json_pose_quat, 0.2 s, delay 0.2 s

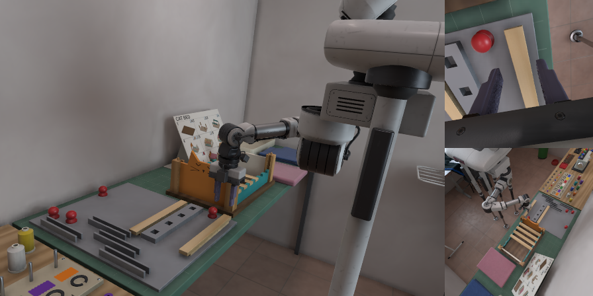R 530 -76 864, 0 -1 -100, -100 -1 0, 44. Base. Camera 100 805 1318, 44 -85 -27, -87 -48 10
{"arm": {"position": [0.530, -0.076, 0.864], "rotation": [0.003, 0.710, -0.704, 0.003], "gripper": 0.044}, "base": [0.000, 0.000, 0.000]}

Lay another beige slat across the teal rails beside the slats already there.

{"arm": {"position": [0.530, -0.074, 0.820], "rotation": [0.000, 0.711, -0.703, 0.002]}}
